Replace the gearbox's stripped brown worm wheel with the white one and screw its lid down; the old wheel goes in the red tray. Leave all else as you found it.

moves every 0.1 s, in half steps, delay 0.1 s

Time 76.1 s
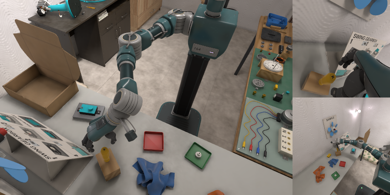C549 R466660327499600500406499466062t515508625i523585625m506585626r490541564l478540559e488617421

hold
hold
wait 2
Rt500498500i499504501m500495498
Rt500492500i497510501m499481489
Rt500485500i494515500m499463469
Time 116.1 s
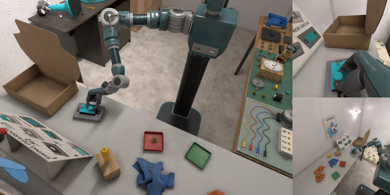C549 R434702401466575444415500552010t516527624i516560625m507545563r490543556l478542551e459620480

R500498500e500508514
R502500499500498500500e500510510
R502500499e501508504
R503502501
hold
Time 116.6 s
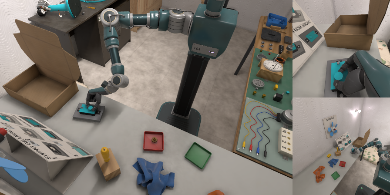C549 R434702401468575443413500549010t516527624i516560625m507545563r490543556l478542551e459622483

hold
Rt501512497i502489497
R503500501t500504499i500496499
Rt500499500i500501500
R503498501t500499500i500501500
Rt500498500i500502500
R503496501t500498500i499502500
R505490504t500495500i499507500m500499502r500499501l500499501
R508482512t500491500i500514499m500500502r500500503l501498503
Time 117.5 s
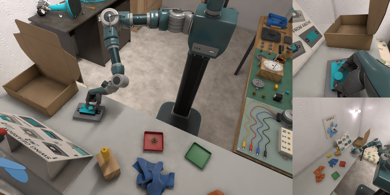C549 R434702401468575443413501549015t516525624i515563626m507545563r490543556l478542551e459622483

R510476518t499489500i500515500m500499504r500499504l501498505
R514470520t499493500i500510500m499498508r500498507
R515466521t500498500m499499508
R515466521r500499505l500500502
R512474518r500500502
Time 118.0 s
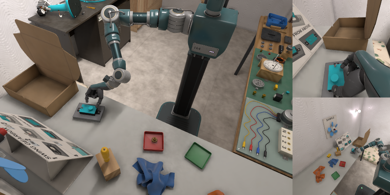C549 R436695405468575443413501549032t515514625i515579626m506543572r490540563l479539556e459620490

R509480513m500500501l500500502
Rr500500501l500500502
R502496503
hold
hold
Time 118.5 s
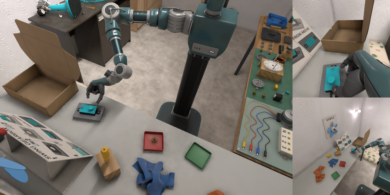C549 R438691408468575443413501549032t515514625i515580626m506543574r490540566l478539559e460620494

hold
Rt500497500i501504500m500500504
Rt500489501i503511501m499502521
Rt500480500i505520500m499522542
Rt500478499i507519499m500555544
Rt500485498i504510499m501552527
Ri503506498m501538506
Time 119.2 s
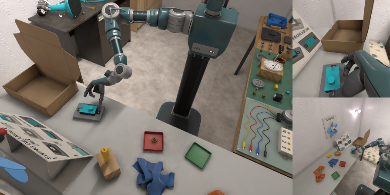C549 R438691408468575443413501549074t515495625i520600626m505567619r490540566l478539559e460620494

Ri502503499m501516499
hold
hold
R509490482506494501500t500507501i500497500m500497500
R518480459512488499500t500509501i500491501m500491500
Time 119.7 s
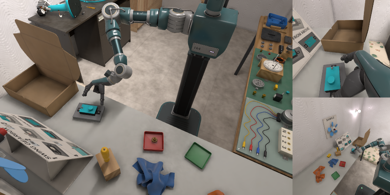C549 R438691408468575443413501549096t515488623i524605625m506606625r490540566l478539559e460620494

R525470434516482499500t500508501i500489500m500488500
R530464419521476498500t500506500i500492499m500490500
R536456400526470499500t500505500i500499499m500495500
R540450388530468499500i500501500m500499500e508462405
R543448381530466499500t500508501i500496500m500496500r500500498l501500499e517458394
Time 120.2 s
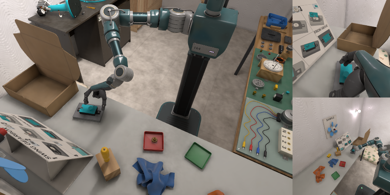C549 R444684390479585451405495532077t515500624i523592625m506592625r490540566l478539559e459616480

R543448381530466499500t500501500i500498500m500499500r499500500l501500500e526460395
R544448383529466497500e534464397
R544446383529464497500r500500501l500500501e541470397
R542450384530464499500i500501500e552472395
R542454387529466500500e560482393
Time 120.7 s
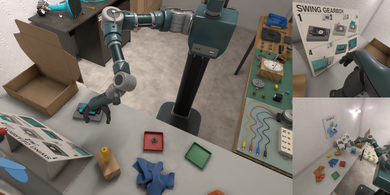C549 R457670356494597475400493496073t515502624i523591625m506591625r490540566l479539559e470605446

R539456398526470499500
R535462413523474499500
R528468428517478500500
R524474443513482498500
R518482459510488500500
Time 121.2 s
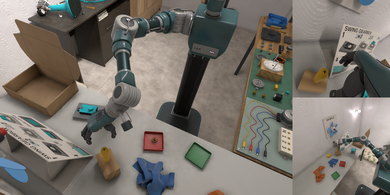C549 R465661333499600494404498472074t515502624i524591625m506591625r490540566l479539560e483603427

R512486472506492501500
R507492486503496501500
hold
hold
hold
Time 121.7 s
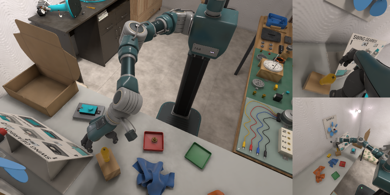C549 R467659327500600500406500466074t515502624i524591625m506591625r490540566l479539560e491604420

R504498502
hold
R505498504
hold
hold
hold
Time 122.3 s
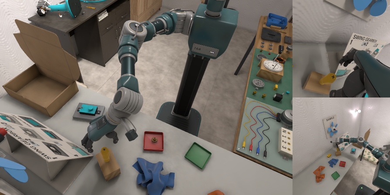C549 R467659327500600500406500466074t515502624i524591625m506591625r490540566l479539560e491604420

R504514499500496500500t500506500i500495500m500495500
R506530498500490500500
R507544500500488500500t500505500i500495500m500495500
R506548501500486500500t500505500i500495500m500495500
R504544502498486501500t499505500i500495500m500495500
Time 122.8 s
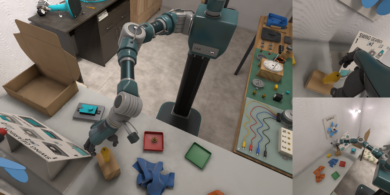C549 R468666326500600500408500460062t516508624i523586625m506586625r490540566l479539560e490606420

R503538501498490501500t499505500i500495500m500495500
R503528501500492500500t500504500i500495500m500495500
R504518502500494500500t500504500i500495500m500495500
R502508503t500504500i500495500m500495500
Rt500504500i500495500m500495500
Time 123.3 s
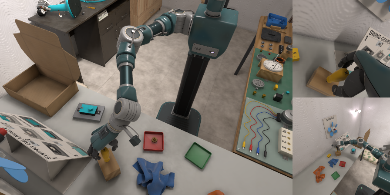C549 R468674326500600500412500452047t515515624i523577625m506577625r490540566l479539560e488610422

Rt500504500i500495500m500495500
Rt500504500i500495500m500495500
Rt500504500i500495500m500495500
Rt500504500i500495500m500495500
Rt500504500i500495500m500495500
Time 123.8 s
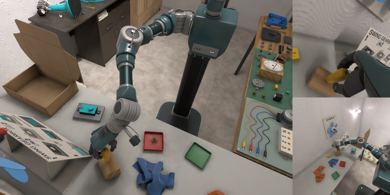C549 R468674326500600500412500452033t515521624i523569625m506569625r490540566l479539560e487610422

Rt500504500i500495500m500495500
Rt500504500i500495500m500495500
Rt500505500i500495500m500500499
Rt500504499i500498499m500498499
Rt501512497i499495498m500494498r500500497l500500498
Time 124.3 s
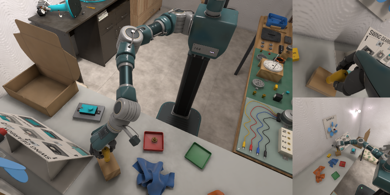C549 R468674326500600500412500452025t515525625i524564626m506566625r490540566l479539560e487610422

Rt502519494i499491496m500489496
Rt502521494i498489497m500489496r500500497l501500497
R504490502t502521494i498489497m499488496r500500497
R504478502r500500497l501501497
R504460502r500500497
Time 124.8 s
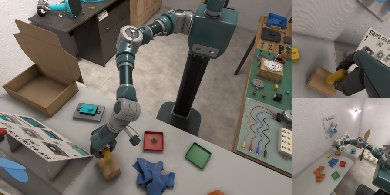C549 R468673326500600500412500452022t515527624i523563625m506564625r490540562l479539556e487610422

R504446502m500490496r500500497l500500498
R504428502r500501497l500500498
R504414502
R492412517500506500500r500501498l500501498
R476428546500520500500
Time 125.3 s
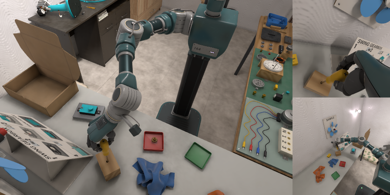C549 R468656326500600500412500453022t515526624i523563625m506564625r490541558l479540553e488603423

R456454578499534498500
R442484600499544498500r499501499l500501499
R435504610501550497500
R433512611502550499500
R436512612500550500500r500501499
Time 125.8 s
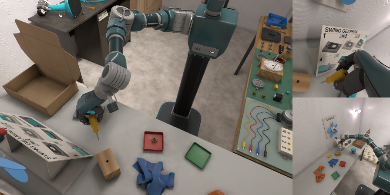C549 R454649349501600499401501486022t515526624i523563625m506564625r490542556l478542551e478597436

R436512612500550500500
R436512612499550498500e467504561
R436512609501550497500
R440508604501548497500
R448508594502542499500
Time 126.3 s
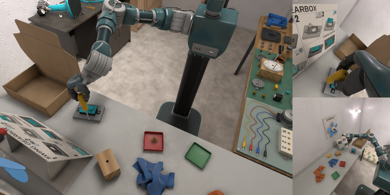C549 R437652378501600497405502531022t515526624i523563625m506564625r490543556l478542551e468598454

R454508582500538500500
R461506570500532500500
R466504560500526500500
R473502550500522500500
R480502538500518500500
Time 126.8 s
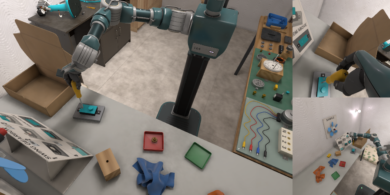C549 R425654397501600496418503558022t515526624i523563625m506564625r490543556l478542551e463601466

R488500528500512500500
R492500517500508500500
R498498508
hold
hold
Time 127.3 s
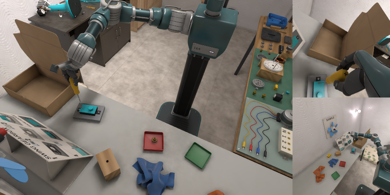C549 R422655402501600496424504564022t515526624i523563625m506564625r490543556l478542551e462602469

R500500500503474501500
R497504499503446501500
R497508499501418502500
R500512500500400500500
R503512498500388500500e494524594
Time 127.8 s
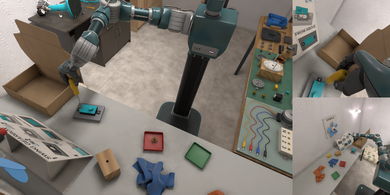C549 R421656401502600498403502525022t515526624i523563625m506564625r490543556l478542551e461603477

R503512498498386501500
R505512497497390499500
R505512497497396499500
R503508498497414499500
R504506499498438501500
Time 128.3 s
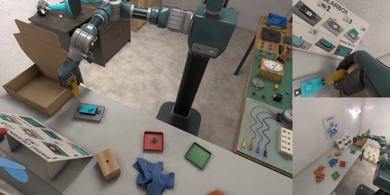C549 R421660401503600501425503434022t515526624i523563625m506564625r490543556l478542551e460611496

R503502501498466501500
R503498501497486499500
Rt501521494
R504498502
hold
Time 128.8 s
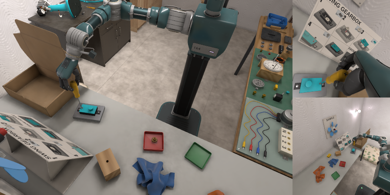C549 R421661400503600501442502419022t515526624i523563625m506564625r490543556l478542551e461613499

R504500502500502500500
R504502502
R505506504500502500500
R504510502
R504510502
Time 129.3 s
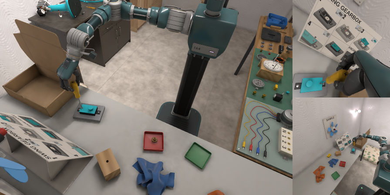C549 R421662401503600501441502420022t515526624i523563625m506564625r490543556l478542551e461613499

R503508501
R503498501
hold
R501498502
hold
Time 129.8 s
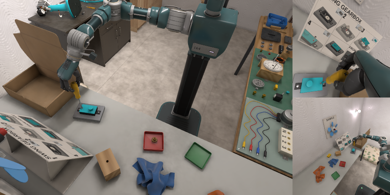C549 R421663400503600501440503420022t515526624i523563625m506564625r490543556l478542551e461613499

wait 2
R504502502
R504504502500506500500
R502504503502536499500
R501504504502570499500
R502502503500592500500
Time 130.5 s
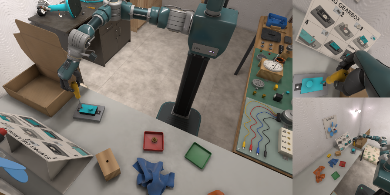C549 R421663401504600501432503426022t515526624i523563625m506564625r490543556l478542551e461613499

R502502503501604502500
R502502503503610501500e498470422
R502502503503614501500
R503502505503614501500
R506502505503614501500
